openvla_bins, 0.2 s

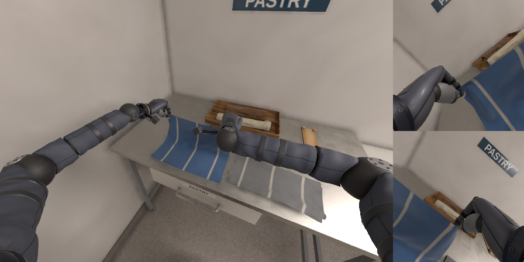R 129 -11 665, 14 33 94, 23 -93 29, 0, tips 7 55 119, 20 32 117, 6 47 62, -10 43 56, -22 41 51. L -143 -83 771, 27 37 89, -45 86 -22, 0, tips 16 -42 124, 17 -51 126, 6 -45 63, -10 -43 56, -22 -42 51. Base. Head 11 40. Camera 1450, 0 -77 -64

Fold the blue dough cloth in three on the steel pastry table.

123 140 123 133 129 127 0 128 128 128 128 128 128 128 128 128 128 128 128 128 128 128 124 139 123 132 129 125 0 128 128 128 128 128 128 128 128 128 128 128 128 128 128 128 128 128 128 128 128
